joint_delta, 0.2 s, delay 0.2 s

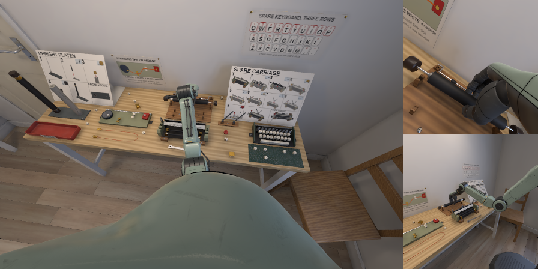R joints -17 30 84 -12 -68 16, 780 184 64, 17 1 -98, 98 1 17, 22, tips 19 36 148, 30 76 150, 8 77 149, -14 51 67. Torso joints 571. Base. Camera 100 10 758, 54 8 -84, 15 -99 0

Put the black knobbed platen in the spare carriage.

R487485651499366481485t503529489i498485495m499486494r500500500 B500500500
